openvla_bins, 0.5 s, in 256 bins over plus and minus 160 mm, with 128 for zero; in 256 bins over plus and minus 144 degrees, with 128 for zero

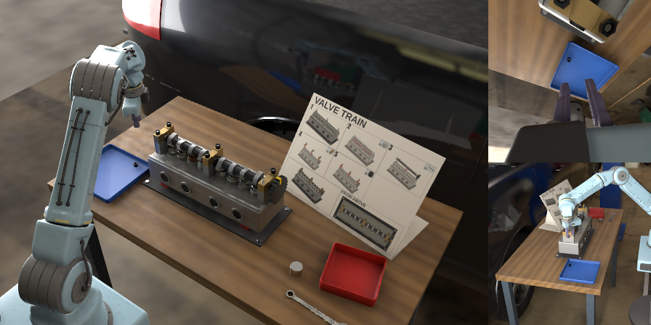R -316 -132 1456, 1 76 64, 6 64 -76, 22. Base. Camera 1030, 0 -77 -64

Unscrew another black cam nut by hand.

228 146 74 128 155 151 78 128 128 128
